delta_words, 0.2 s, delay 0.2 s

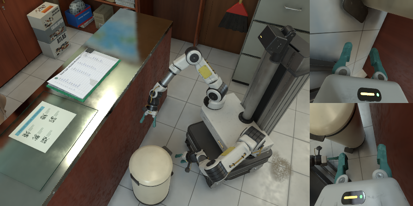R -30 1247 868, -25 74 -62, -93 0 37, 72. L 183 1494 753, -58 76 29, -68 -65 34, 43. Camera 1652, 1 77 64, 100 -1 0

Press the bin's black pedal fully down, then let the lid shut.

R right 0 tipaway 0 L right 2 up 2 away 1 tipaway 0 open 29
